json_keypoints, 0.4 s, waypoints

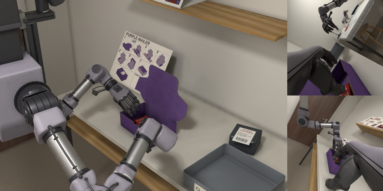R 411 -242 953, 10 39 -91, 23 88 41, 57, tips 15 11 124, 24 83 125, 5 83 125, -14 83 122, -36 84 109. L 524 78 889, 35 -37 -86, 9 93 -36, 62, tips 15 -8 125, 24 -85 126, 5 -85 125, -14 -85 122, -36 -85 109. Base. Camera -241 -1290 1872, 46 74 -50, 84 -53 -2
{"right": {"points": [398.6, -289.6, 1062.9, 402.1, -276.0, 937.7, 420.1, -208.4, 969.0], "thumb": [15.0, 11.1, 124.2], "index": [23.7, 82.6, 125.4], "middle": [5.0, 82.8, 124.8], "ring": [-14.0, 82.9, 121.9], "little": [-35.7, 83.6, 109.1]}, "left": {"points": [481.4, 122.9, 992.4, 527.4, 116.7, 874.3, 520.2, 40.3, 904.3], "thumb": [14.8, -7.9, 124.7], "index": [24.0, -85.2, 125.5], "middle": [5.0, -85.5, 125.4], "ring": [-14.2, -85.1, 121.6], "little": [-36.1, -85.1, 109.3]}, "base": [0.0, 0.0, 0.000]}

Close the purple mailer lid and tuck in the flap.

{"right": {"points": [398.3, -289.0, 1063.0, 401.9, -276.1, 937.7, 419.9, -207.9, 969.0], "thumb": [15.0, 10.5, 124.2], "index": [23.9, 82.8, 125.4], "middle": [5.0, 82.0, 124.8], "ring": [-14.2, 83.0, 122.0], "little": [-35.9, 83.8, 109.0]}, "left": {"points": [481.5, 123.2, 992.1, 527.3, 116.9, 873.9, 520.0, 40.3, 904.0], "thumb": [15.4, -6.9, 124.7], "index": [24.1, -85.4, 125.5], "middle": [5.0, -84.9, 125.4], "ring": [-14.4, -85.2, 121.6], "little": [-36.4, -85.2, 109.3]}, "base": [24.5, -7.5, 0.015]}
